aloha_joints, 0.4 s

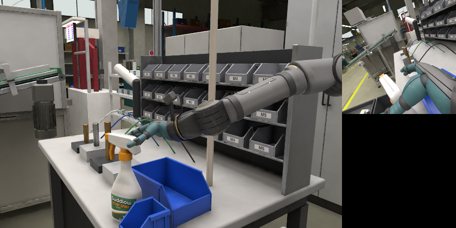R joints 62 32 34 87 77 -37 -1, 531 -437 1058, 83 -38 -40, -45 -89 -8, 81, tips 13 -17 99, 18 95 101, 3 96 102. Torso joints 494. Camera 812 152 1237, -56 -81 -17, -83 56 0
[1.086, 0.551, 0.596, 1.524, 1.343, -0.647, -0.017, 1.00, 0.013, -0.017, 0.099, 0.018, 0.095, 0.101, 0.003, 0.096, 0.102, 0.494]

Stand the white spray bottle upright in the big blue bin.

[0.846, 0.719, 0.552, 1.268, 1.436, -1.132, -0.030, 1.00, 0.013, -0.017, 0.100, 0.018, 0.096, 0.101, 0.003, 0.096, 0.102, 0.494]
